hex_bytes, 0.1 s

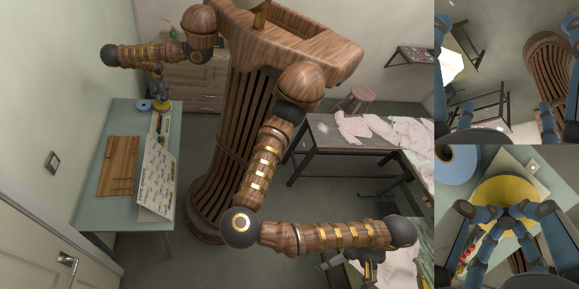R -298 1237 1331, 0 100 0, 100 0 -8, 22, tips 0 -21 178, 20 -2 177, 4 21 178, -21 3 178. L 534 864 193, 0 100 0, -91 0 -42, 195, tips 0 110 179, 110 0 179, 0 -110 179, -110 0 179. Base. Camera 1339, 8 79 60, 100 -10 0

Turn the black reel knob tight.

7FC7FF80C7FD7F684FF6B8008008008008008008008008007FD7EB7F5800800800800800800000800800800800800800800800800800800800800800800
